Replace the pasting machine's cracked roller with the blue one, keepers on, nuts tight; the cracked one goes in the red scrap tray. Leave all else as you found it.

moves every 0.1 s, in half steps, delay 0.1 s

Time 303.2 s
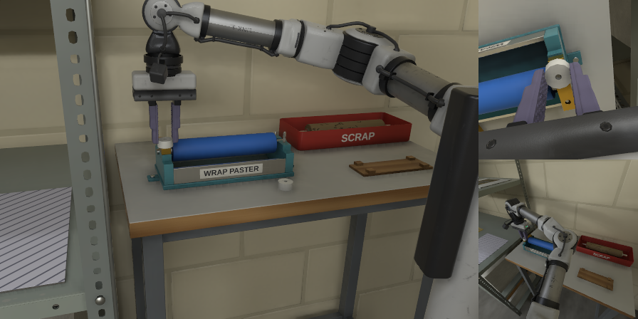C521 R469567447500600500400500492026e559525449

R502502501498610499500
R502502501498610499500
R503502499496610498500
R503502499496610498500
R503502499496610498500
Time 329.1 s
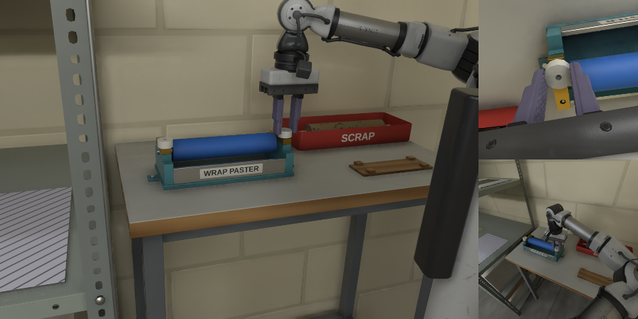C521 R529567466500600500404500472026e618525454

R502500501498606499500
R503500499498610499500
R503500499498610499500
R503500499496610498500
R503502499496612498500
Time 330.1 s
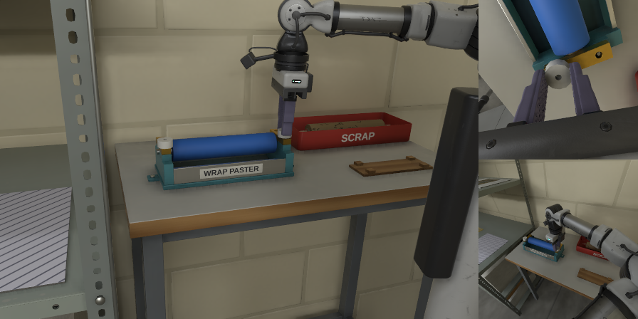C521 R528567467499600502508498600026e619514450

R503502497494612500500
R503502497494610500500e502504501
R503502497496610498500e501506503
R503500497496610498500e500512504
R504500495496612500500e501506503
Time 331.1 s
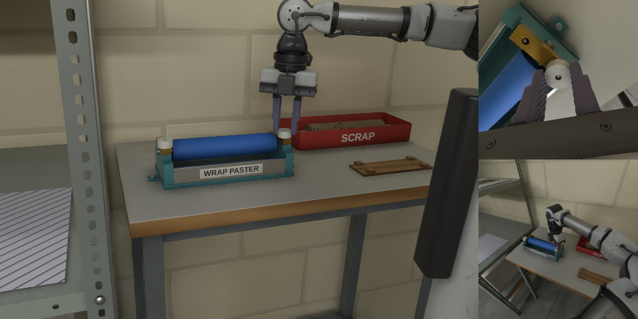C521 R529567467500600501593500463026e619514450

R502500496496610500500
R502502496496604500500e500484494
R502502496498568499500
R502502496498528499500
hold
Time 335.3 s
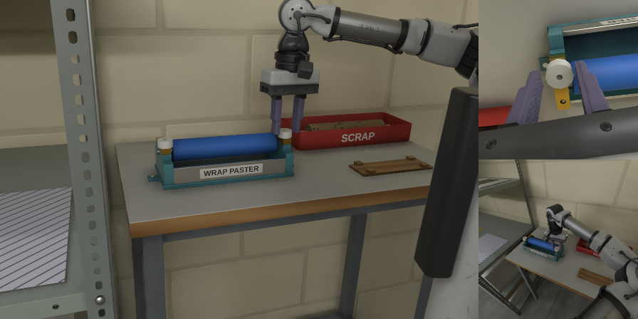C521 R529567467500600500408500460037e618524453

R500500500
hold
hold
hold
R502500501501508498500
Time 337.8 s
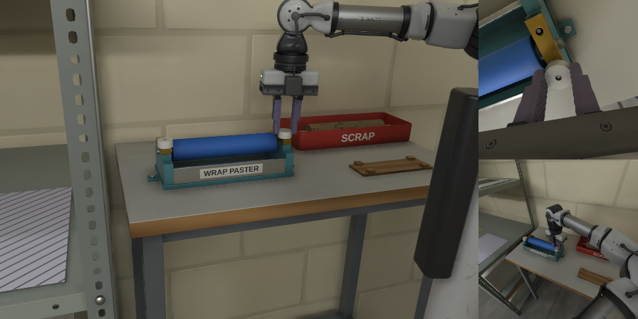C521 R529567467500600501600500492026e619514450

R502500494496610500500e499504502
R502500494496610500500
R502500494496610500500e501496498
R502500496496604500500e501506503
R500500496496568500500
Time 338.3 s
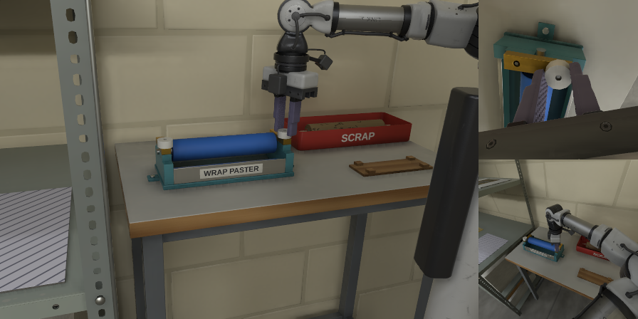C521 R529567467500600501558501418026e619513450

hold
hold
hold
R500500496498500499511
hold
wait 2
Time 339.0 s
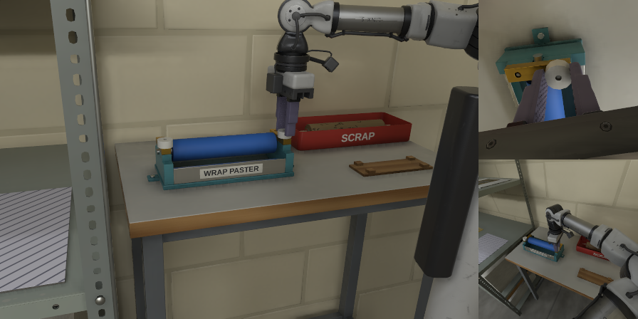C521 R529567467500600501540501408033e619514450

hold
hold
R500500500500478500500
R500498500500436500500
R499498502502404501500
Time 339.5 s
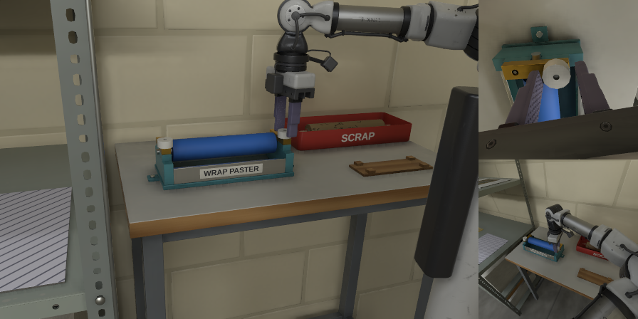C521 R529567466500600500557500418037e619515451

R501498503502392501500e502536512
R500498500502390501500
R500498500502390501500
R500500500502390501500
R500500500502390501500
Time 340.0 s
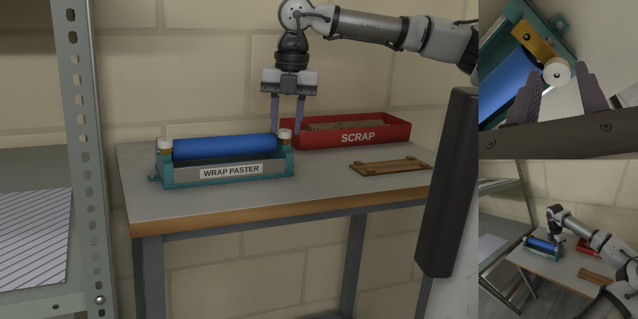C521 R529567467500600500600500501037e618523453

R500500500503390499500
R500500500502390501500e498496499
R500500500502390501500
R502498501502392501500
R500500500502390501500e498496499
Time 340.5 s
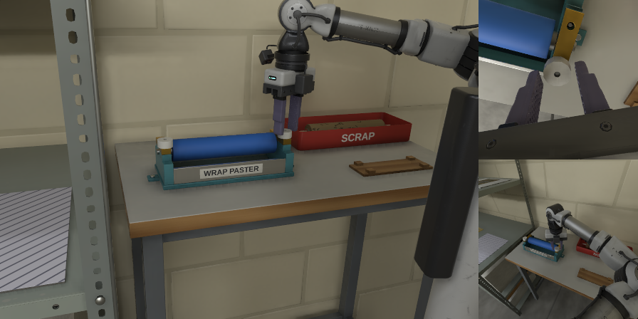C521 R529567466500600500555500584037e618526454

R500500500502390501500
R500500500503390499500
R498500499502390501500e498496499
R500502500502390501500e502486496
R502500501502392501500
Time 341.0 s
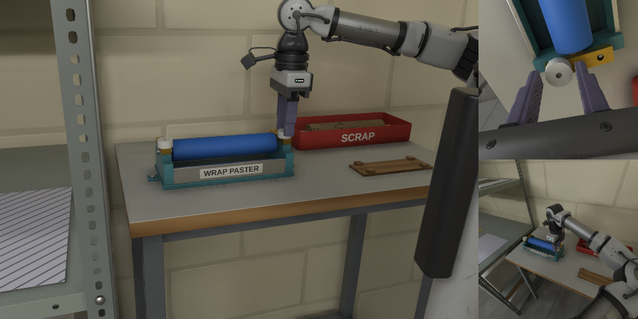C521 R529567467500600500460500592037e618524454

R500500500502390501500e499506502
R500500500502390501500e501494498
R500500500503390499500
R500500500503392499500
R500502500502390501500e501494498
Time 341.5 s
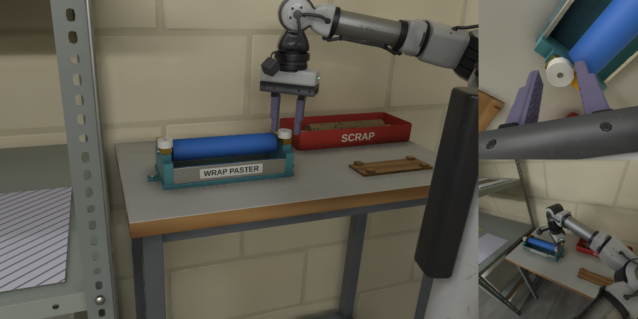C521 R529567466500600500404500528037e618525454

R500502500500390500500
R500500500502390501500
R498502499502390501500e496518505
R500502500503390499500e503490497
R500500500503392499500
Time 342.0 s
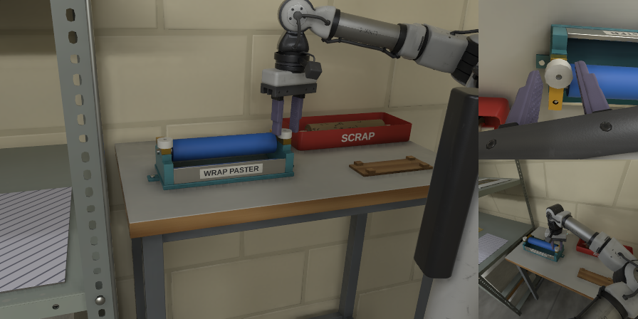C521 R529567467500600500424500435037e618527454

R500500500502414501500
R500502500500456500500
hold
hold
R500500500500500500463
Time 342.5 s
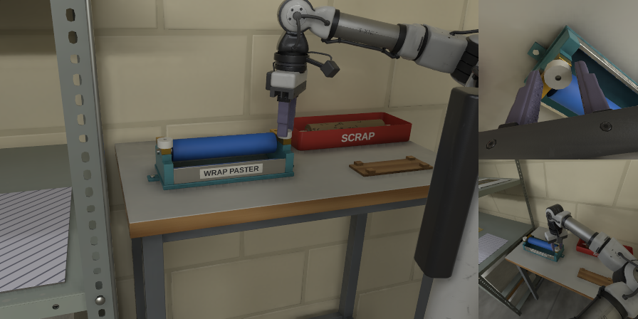C521 R529567466500600500463500407037e618527454

hold
hold
hold
hold
hold
R500500500500524500500
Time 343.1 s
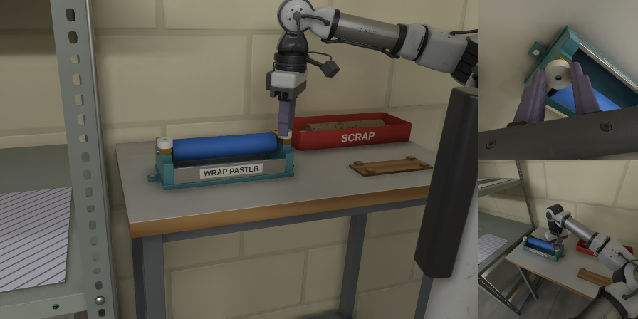C521 R529568467500600500463500407026e618527454

R500500500498564499500e505478493
R500500500498596499500
R500500500497608501500
R500500500497610501500
R500500500497610501500
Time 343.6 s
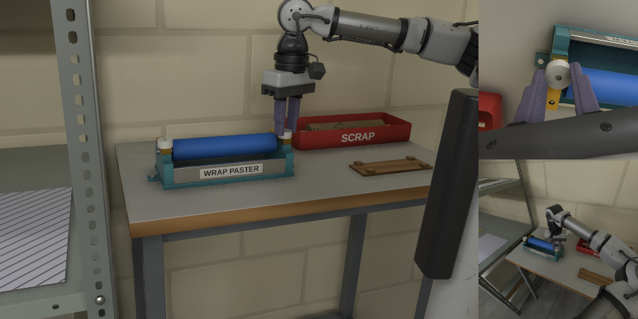C521 R529567466500600501413501451026e618520452

R500500500497608501500
R502500501496608500500
R502502501496610500500
R503500499497610501500e502490496
R503500499498610499500e503498499
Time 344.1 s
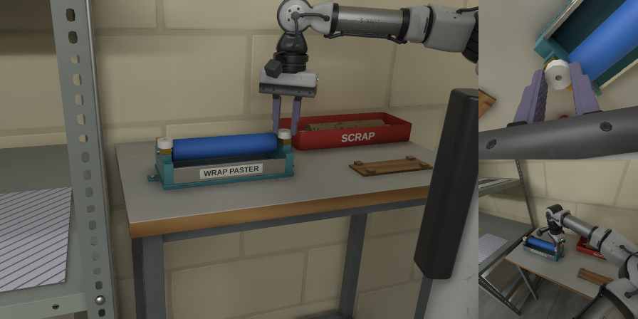C521 R529567467500600500411500545026e618514450

R503502499498610499500
R504500500498610499500e502504501
R504500500496608498500
R505500498496608498500e502514505
R505500498496610498500e501508503
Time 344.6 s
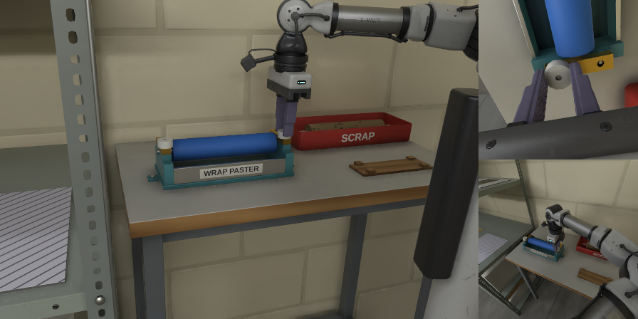C521 R528567467499600501487499599026e619514450

R505500498496610498500
R505500498496610498500e502504501
R504500495496610500500
R504500495494608500500e501506503
R504500495494608500500e501508503
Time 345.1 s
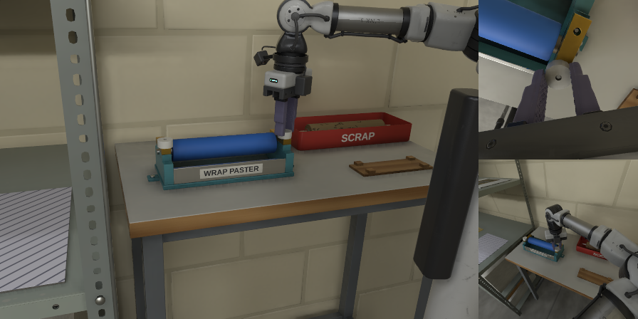C521 R528567467500600502569499573026e619514450

R504500495496608500500
R504500495496610500500e502504501
R502500494496610500500e501506503
R502500494496602500500
R502500494496586500500e500500500
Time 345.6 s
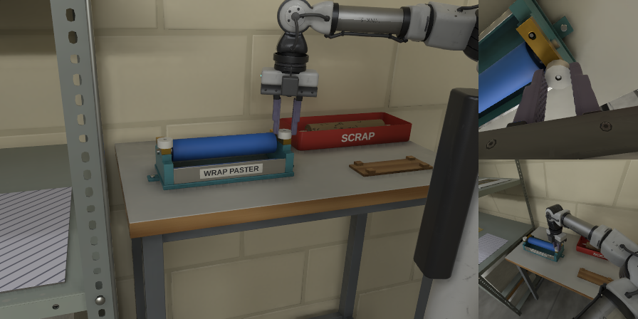C521 R529568467500600501599500484026e619514450

R502500494496572500500e500516506
R502500496498558499500
R502500496498542499500
hold
hold
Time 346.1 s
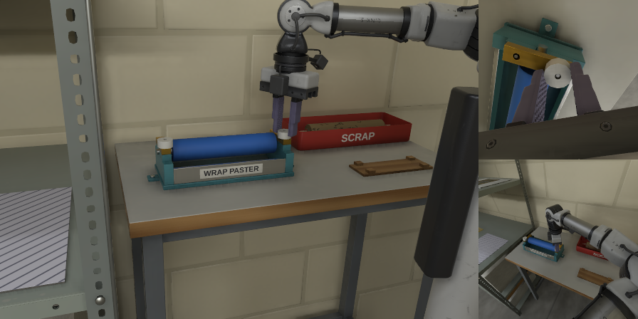C521 R529568467500600501574501433027e619514450

hold
R503500499498504499518
hold
hold
hold
hold
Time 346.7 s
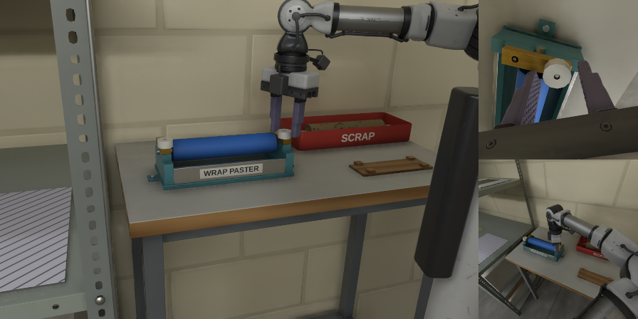C521 R529567467500600500572500430045e619514450

hold
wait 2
R500480500
R501456498
R503428493
R508414486501500498535e500466485
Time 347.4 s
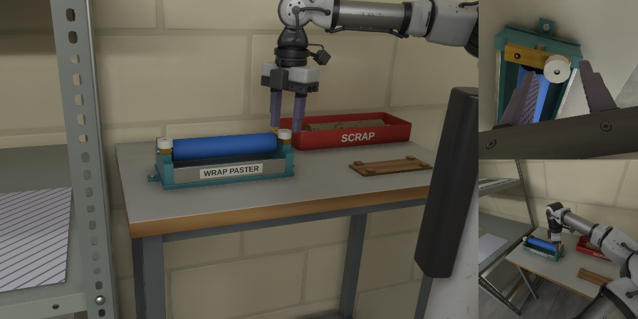C521 R529563466500600500571500430045e618512449

R515418469
R521432455e516484487
R522452453e517504496
R518468462500500500500e515508500
R510486476
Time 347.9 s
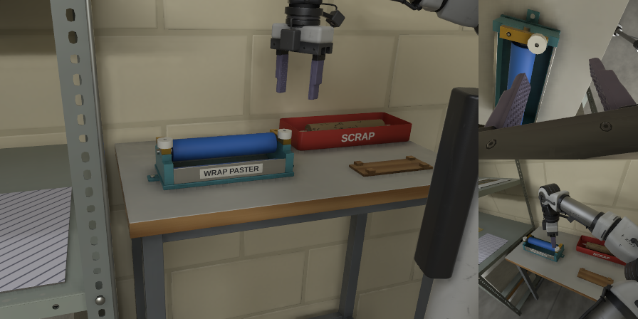C521 R533545458500600500571500430074e621506446

hold
hold
R499500502
hold
hold
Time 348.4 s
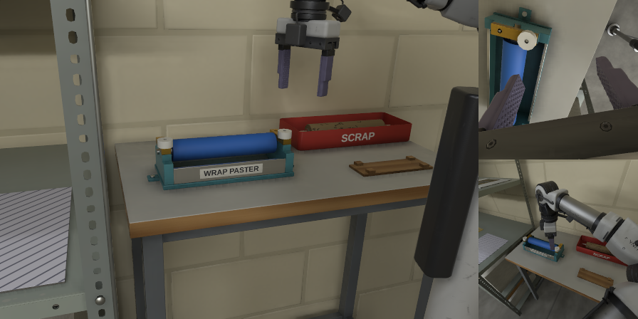C521 R534543455500600500571500430080e622506446

hold
hold
hold
hold
hold
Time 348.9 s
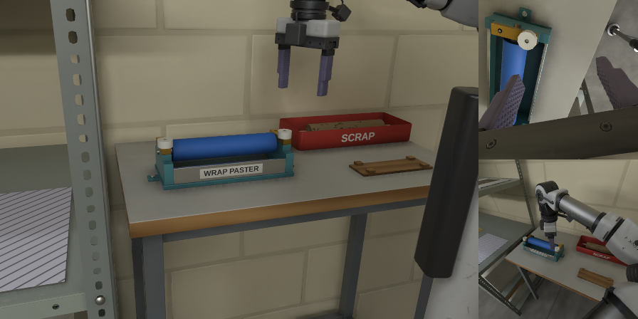C521 R534543455500600500571500430080e622506446

hold
hold
hold
hold
hold
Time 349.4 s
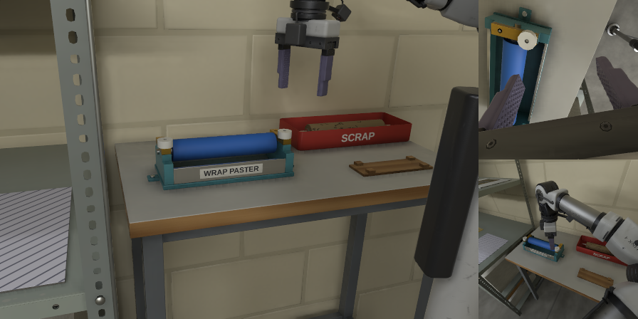C521 R534543455500600500571500430080e622506446

done
